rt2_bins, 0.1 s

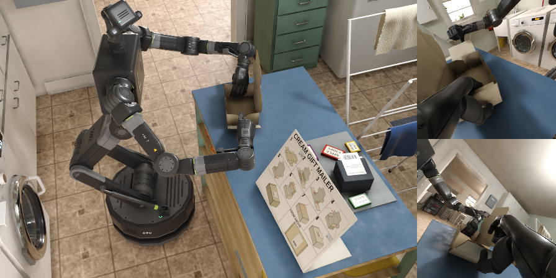R 514 -222 121, 0 79 -61, 10 61 79, 24, tips 17 20 106, 17 74 107, 7 44 74, -10 40 66, -22 39 59. L 497 107 24, -32 -9 -94, 1 100 -10, 9, tips 17 -39 121, 21 -62 124, 4 -63 124, -12 -65 121, -29 -65 109. Base. Camera 402 -1499 1412, -2 68 -73, 100 -2 -4

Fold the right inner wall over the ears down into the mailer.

0 128 135 130 123 128 128 189 128 128 128 128 128 128 128 128 128 128 128 128 128 128 128 128 128 128 128 128 128 238 128 128 128 128 128 128 128 128 128 128 128 128 128 128 128 128 128 128
